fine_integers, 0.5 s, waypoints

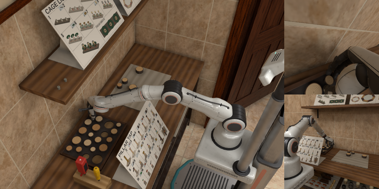R 879 132 41, 14 8 -99, 65 -76 3, 27, tips 21 41 177, 34 89 178, 8 88 178, -15 61 79, -31 59 72. Base. Camera 87 1050 1523, 29 -61 -74, -90 -44 1
87851,13203,4050,-29157,-10725,-2520,2661,2080,4054,17668,3419,8930,17807,844,8761,17778,-1460,6102,7927,-3118,5947,7216,0,0,0

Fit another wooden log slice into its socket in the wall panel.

87713,12711,7197,-29010,-11231,-2362,3189,2083,3980,17655,3414,9227,17798,847,9248,17778,-1410,5802,8277,-3068,5697,7517,14,-4,2
